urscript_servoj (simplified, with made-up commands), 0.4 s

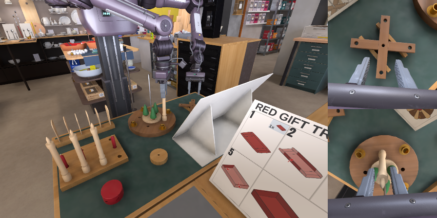R joints 88 -6 -114 72 -66 4 -55, 453 75 172, 0 0 -100, 70 -71 0, 28. L joints 66 81 -121 104 -11 0 -122, 383 334 83, 36 -36 -86, -71 -71 0, 46. Torso joints 889. Base. Camera 1029 -287 483, -73 46 -50, 54 84 -3
right: servoj([1.5280, -0.0962, -1.9917, 1.2649, -1.1579, 0.0770, -0.9654])
right: rq_move(190)
left: servoj([1.1563, 1.4158, -2.1072, 1.8178, -0.1837, 0.0052, -2.1280])
left: rq_move(147)
set_torso([0.889])
set_base([0.000, 0.000, 0.0000])

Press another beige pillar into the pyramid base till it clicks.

right: servoj([1.5443, -0.0927, -1.9786, 1.2788, -1.1738, 0.0849, -0.9579])
right: rq_move(171)
set_base([0.000, 0.000, 0.0002])
